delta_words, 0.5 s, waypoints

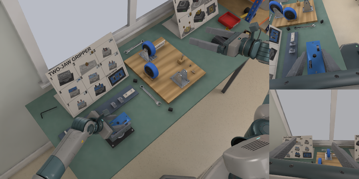R 300 697 703, -75 30 59, 66 24 72, 128. L -36 1066 478, 50 75 44, 66 0 -75, 55. Base. Camera 1212, 4 85 53, 100 -4 0

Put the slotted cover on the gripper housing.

R tipaway 0 L down 7 near 1 tipaway 0 close 10 B500500500
